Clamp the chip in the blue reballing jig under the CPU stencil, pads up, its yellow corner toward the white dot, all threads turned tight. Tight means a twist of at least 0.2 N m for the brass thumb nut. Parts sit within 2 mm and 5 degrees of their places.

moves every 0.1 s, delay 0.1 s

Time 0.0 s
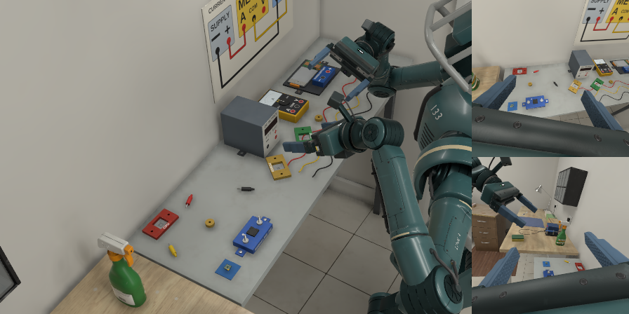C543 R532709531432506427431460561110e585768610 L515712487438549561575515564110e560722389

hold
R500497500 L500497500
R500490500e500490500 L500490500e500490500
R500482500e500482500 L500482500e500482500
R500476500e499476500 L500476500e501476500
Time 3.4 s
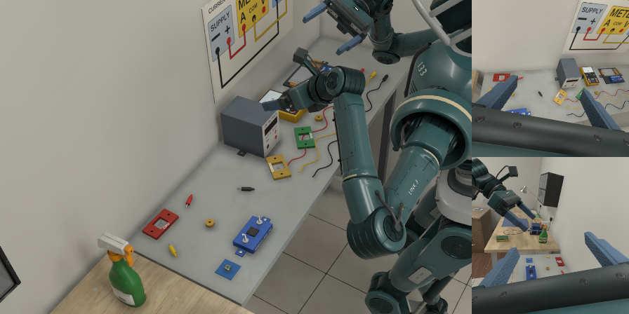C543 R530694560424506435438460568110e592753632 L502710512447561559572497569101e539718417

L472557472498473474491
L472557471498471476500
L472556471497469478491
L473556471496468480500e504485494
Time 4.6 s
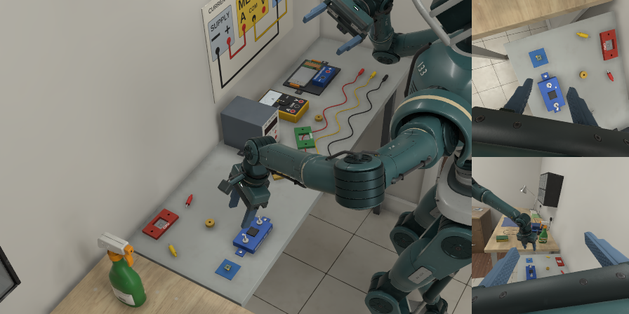C543 R530694560424506435438460568110e591753632 L470773479472596493446490584054e527687434

L479546476491471499500
L485539482493478500495
L491531488496487501500
L496525494498494501500
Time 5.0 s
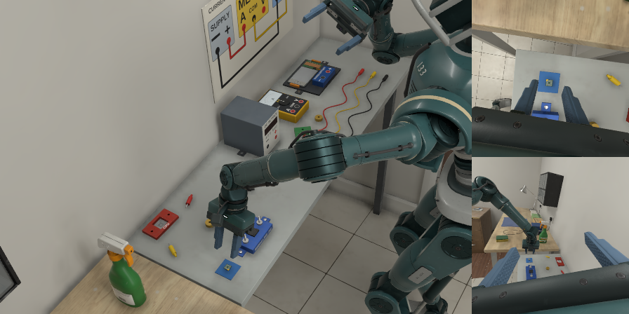C543 R530694560424506435438460568110e591753632 L462792470481594473418500557040e515692448

L499516498
hold
hold
hold
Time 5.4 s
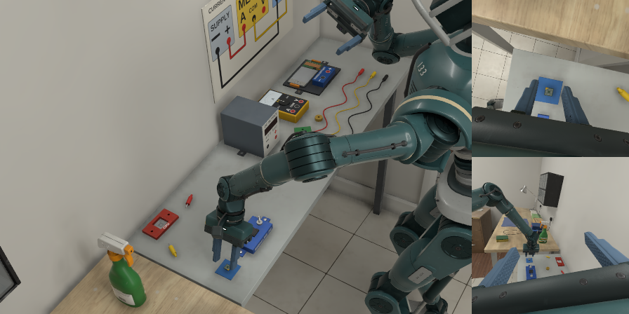C543 R530694560424506435438460568110e592753632 L461797469481594472416500555040e514694450

L500509502500499500500
L501517504500498501483
L501517503
L500510501
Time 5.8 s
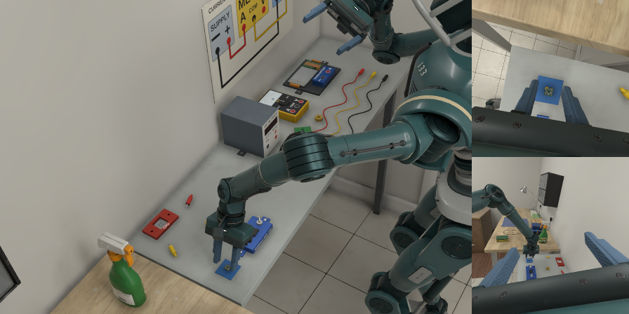C543 R530694560424506435438460568110e592753632 L462802470481594471415499553035e512697453

L500505500
hold
hold
hold
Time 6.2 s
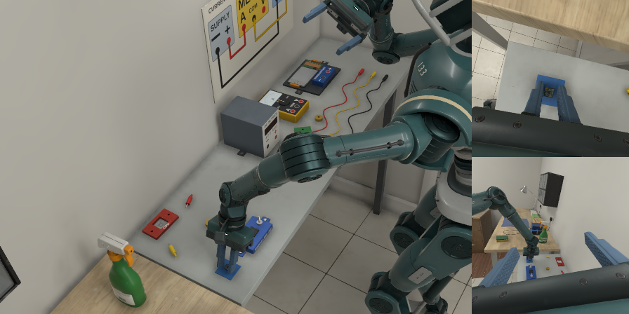C543 R530694560424506435438460568110e592753632 L462804470481594471415499553023e512697454

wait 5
L500501500
hold
hold
hold
L500500500500500500488
hold
hold
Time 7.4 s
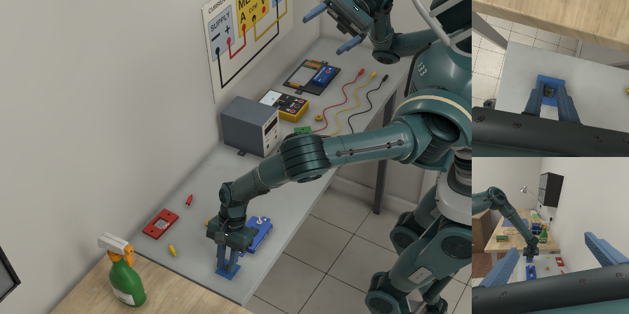C543 R530694560424506435438460568110e592753632 L462804470481594471415499553018e512697454

hold
hold
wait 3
L500488500
L501475502500502500500
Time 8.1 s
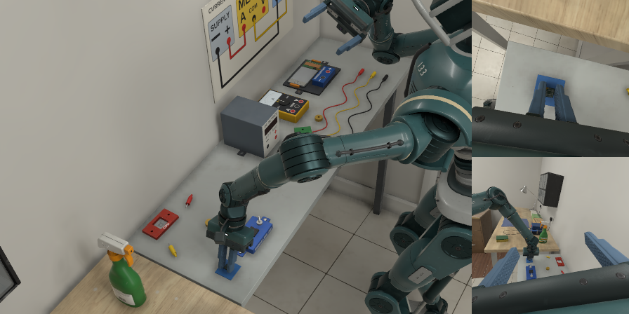C543 R530694560424506435438460568110e592753632 L462802470481594471416499553016e512696453

L504469508501513500500
L508473516501526499500
L510484521501533499500
L512493523500536500500
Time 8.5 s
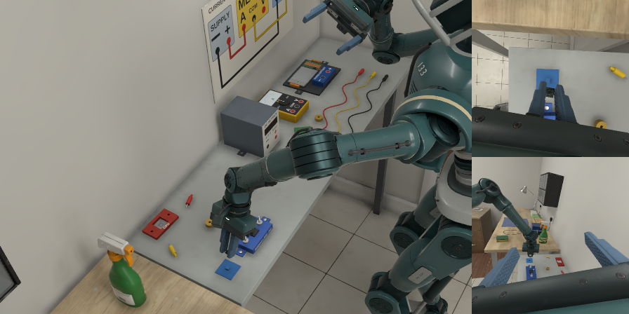C543 R530694560424506435438460568110e592753632 L464791476473594480436499577016e517689447

L513499523500538501500
L513500524500538501500
L514500525500538499500
L514500525500538499500
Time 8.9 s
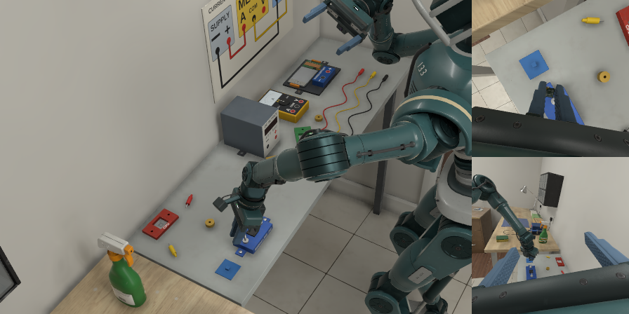C543 R530694560424506435438460568110e592753632 L470791486466594496487499599016e520688443

L514501524501537499500
L515502523501536498500
L514506521501533499500
L511511518501528500500
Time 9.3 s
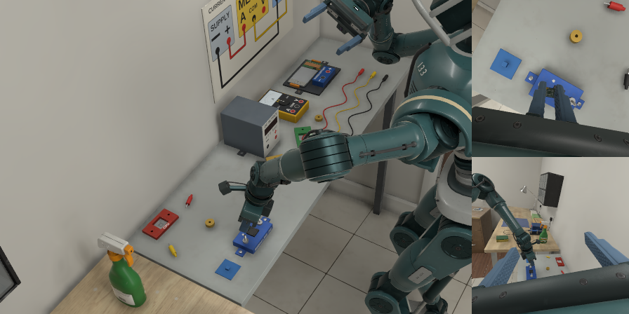C543 R530694560424506435438460568110e592753632 L476792496470594514538499592016e520688443

L507517511501519501500
L504518505501509501500
L502513501501503500500
hold
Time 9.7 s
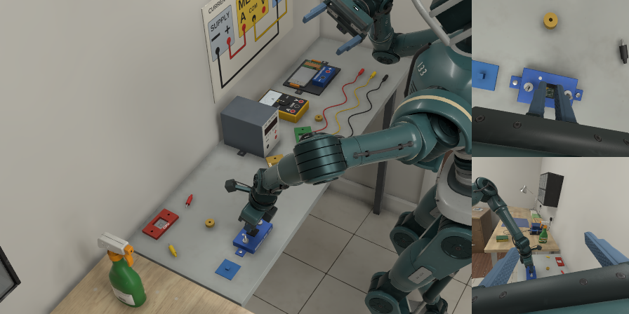C543 R530694560424506435438460568110e592753632 L478799499472594520554498584016e518691445

hold
hold
L500502500499499501500
L500504500
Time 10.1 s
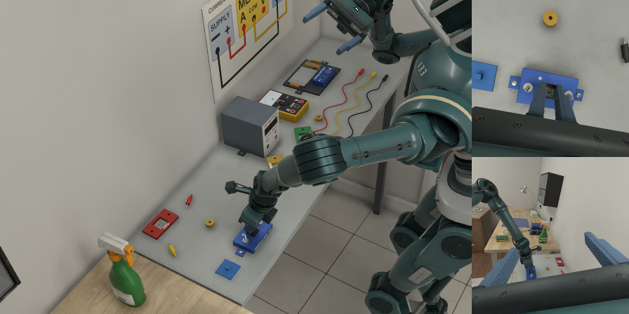C543 R530694560424506435438460568110e592753632 L478799499472594520554498584016e518691445

L500504500500499501500
L499503500
L500502500
L500502500
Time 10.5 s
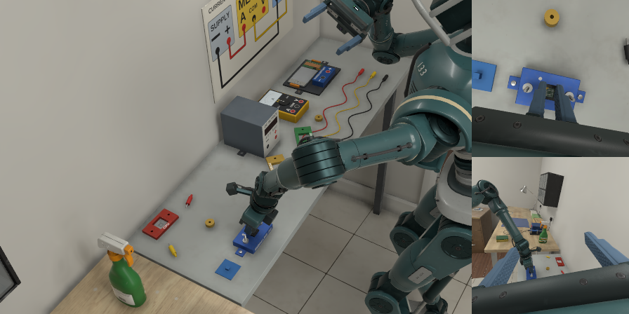C543 R530694560424506435438460568110e592753632 L478800499471593520553499585016e517693445

hold
hold
L500501500500500500510
L500501500500500500506
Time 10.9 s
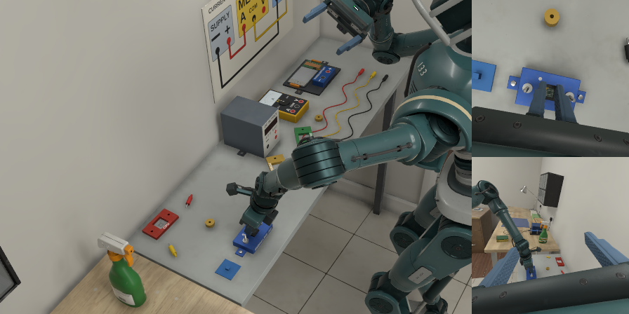C543 R530694560424506435438460568110e592753632 L478801499470593520553499585019e517693444

hold
hold
hold
hold
L500487500
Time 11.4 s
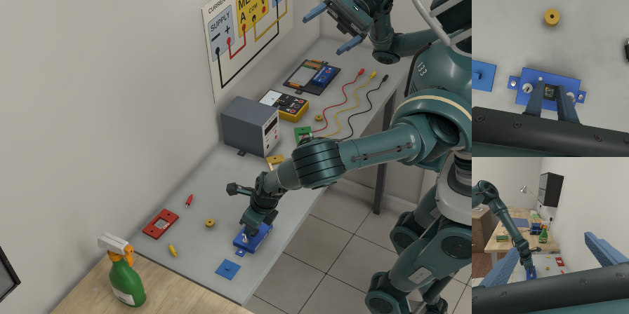C543 R530694560424506435438460568110e592753632 L478801499470593520553499585022e517693444

L500474499501501501528
L500468497507504506500
L501470494512506511500e533507453
L501474493514507514540e536511454
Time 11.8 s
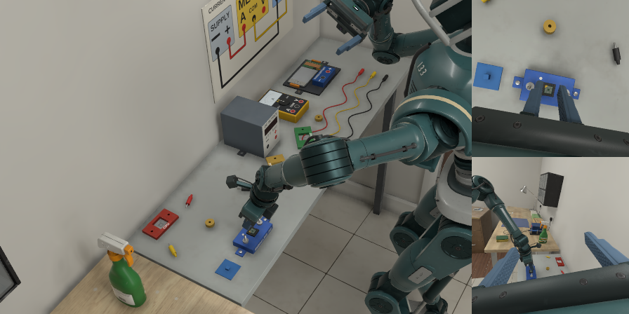C543 R530694560424506435438460568110e592753632 L478790498466590526556497583035e527691433

L500480495512507513540e531511465
L500485497510506512533e526513473
L500487497510505511500
L500487496510505511500
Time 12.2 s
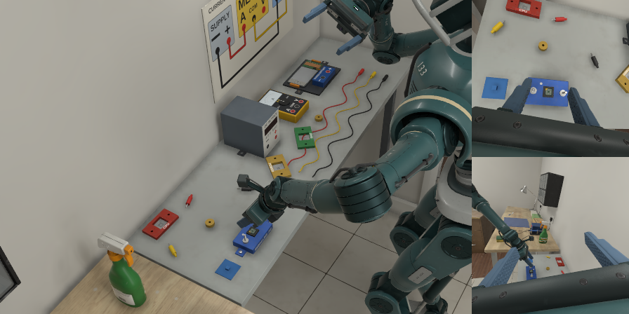C543 R530694560424506435438460568110e592753632 L478782496453576544565496576071e539696420

L499490496508504509535
L496494498505502507500
L493496500504501505500
L492496500503501505500
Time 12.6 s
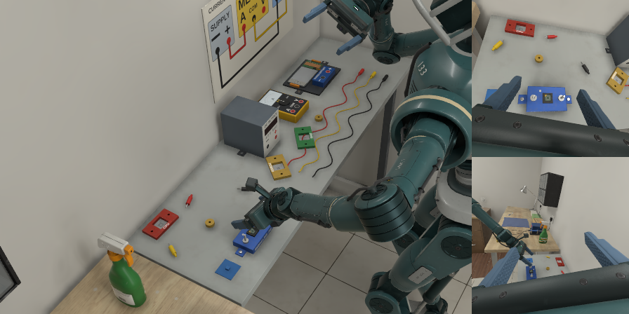C543 R530694560424506435438460568110e592753632 L477778494447565554569497572103e544700416

L493496499503501505500
L493496500503501504500
L493496500503501504500
L493497500503501505500
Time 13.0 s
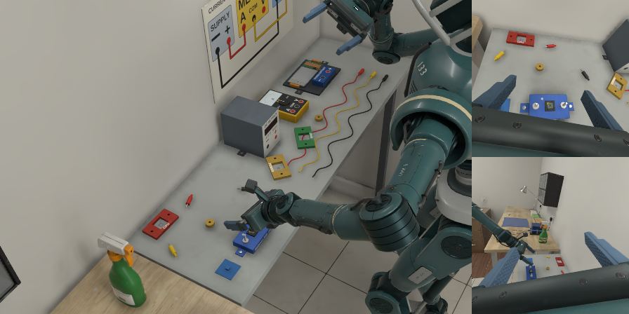C543 R530694560424506435438460568110e592753632 L474777494443559558570498571110e546704414

L493496500504501505500
L493496501504501504500
L487499503502501503500
L476504507500499501500
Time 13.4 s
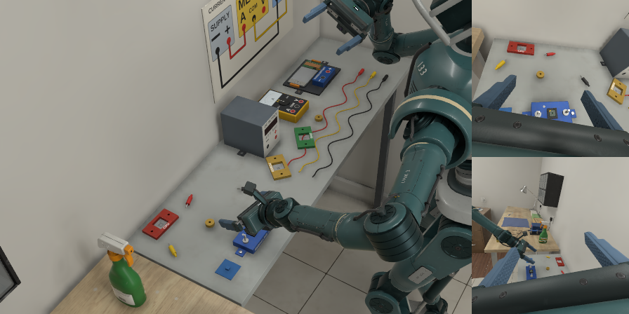C543 R530694560424506435438460568110e592753632 L471775494441552561571499570110e547710413

L469508511498497499500
L466510512498497498500
L458511514497497497500
L448513518497496497500
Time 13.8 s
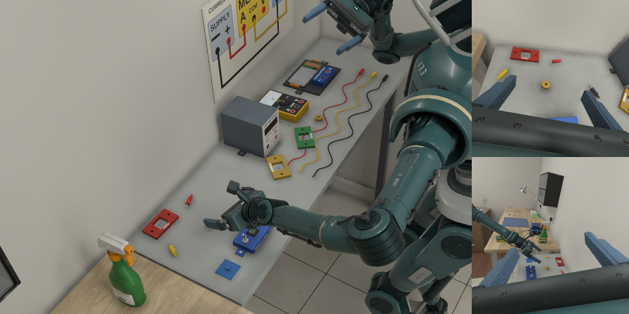C543 R530694560424506435438460568110e592753632 L458779499440554558569499572110e538721419

L443515521496495496500
L441516520496494496500
L441516520496494497500
L442516519496494497500
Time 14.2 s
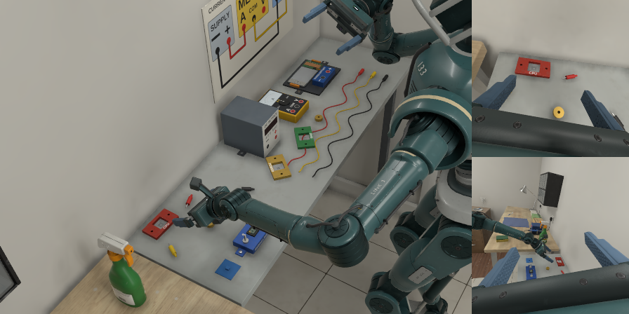C543 R530694560424506435438460568110e592753632 L434785507440561552564498577110e523736437

L449516516496495498500
L460516513497496499500
L476519507497497499500
L488520502
